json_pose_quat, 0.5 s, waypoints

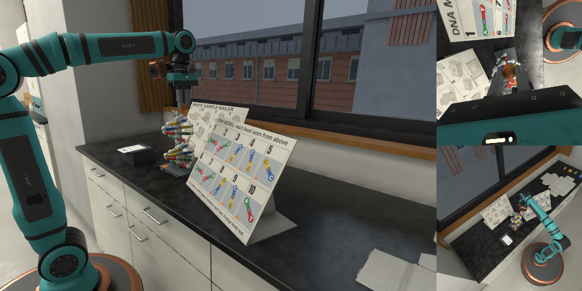R 532 -45 1109, 0 -1 -100, -99 -10 0, 24. Base. Camera 55 -887 1231, 58 76 -28, 79 -61 -1
{"arm": {"position": [0.532, -0.045, 1.109], "rotation": [0.005, 0.743, -0.670, 0.003], "gripper": 0.024}, "base": [0.000, 0.000, 0.000]}

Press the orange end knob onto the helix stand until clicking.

{"arm": {"position": [0.552, 0.052, 1.109], "rotation": [-0.001, 0.743, -0.669, 0.000], "gripper": 0.015}}
